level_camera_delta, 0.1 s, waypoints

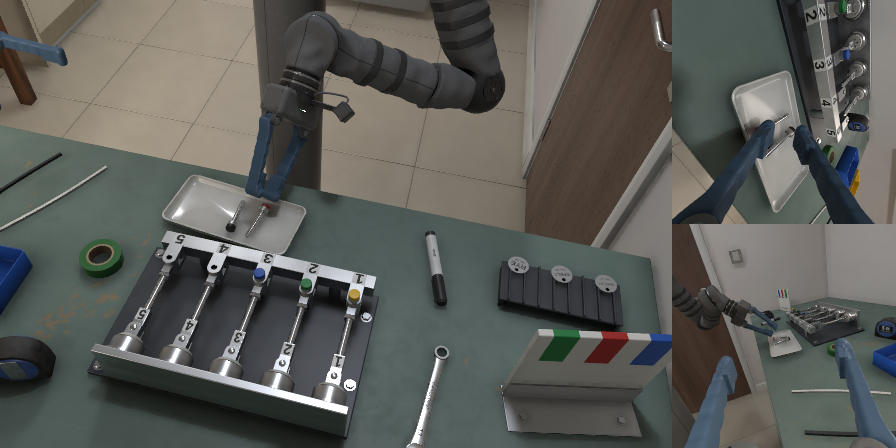R -478 579 774, 87 8 -48, -48 2 -87, 124. L -89 680 635, -30 66 -68, -55 -71 -44, 25. Camera 738, 3 77 64, 100 -4 0

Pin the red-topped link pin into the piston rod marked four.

R500500500 L501502499487531468500
